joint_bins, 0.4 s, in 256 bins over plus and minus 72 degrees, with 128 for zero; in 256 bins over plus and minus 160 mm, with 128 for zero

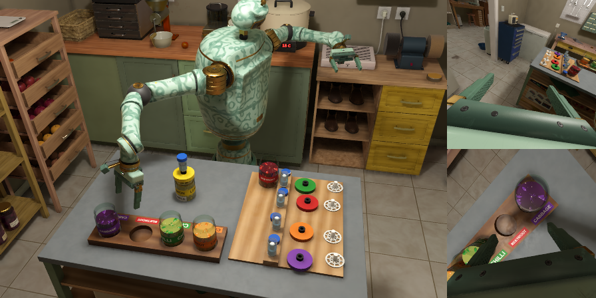R joints 92 128 -94 79 110 -91 -97, 45 -788 158, -7 -22 -97, -97 23 2, 103. L joints -44 73 51 114 -57 53 -77, 433 375 266, 61 -72 -34, -76 -65 1, 110. Torso joints 342. Base. Camera 939 -1508 1125, -45 68 -58, 84 53 -3

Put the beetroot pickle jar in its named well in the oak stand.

122 131 132 161 130 124 146 239 128 128 129 128 128 128 128 255 127 128 128 128
